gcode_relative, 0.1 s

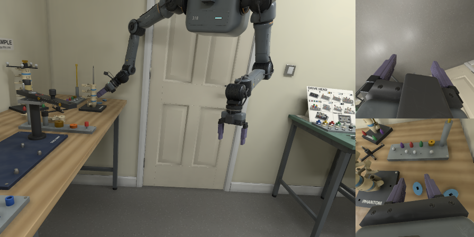R 234 -705 887, 59 -48 -64, -63 -77 0, 50. L 273 300 884, 0 11 -99, -5 -99 -11, 94. Base. Camera 1137 565 1213, -80 -52 -29, -57 82 11

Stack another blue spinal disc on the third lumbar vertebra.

G4 P0
